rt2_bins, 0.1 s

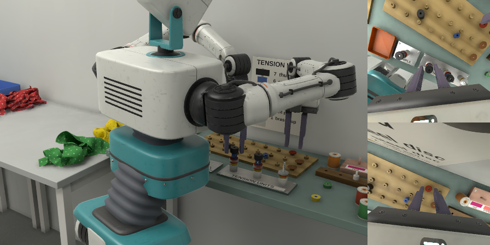R 534 -95 51, 0 0 -100, 45 -89 0, 33. L 295 -46 81, 0 0 -100, 77 -64 0, 35. Base. Camera -616 -873 585, 62 72 -33, 76 -65 0

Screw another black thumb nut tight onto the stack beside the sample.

0 128 128 128 128 128 128 189 127 128 128 129 128 173 186 128 128 128
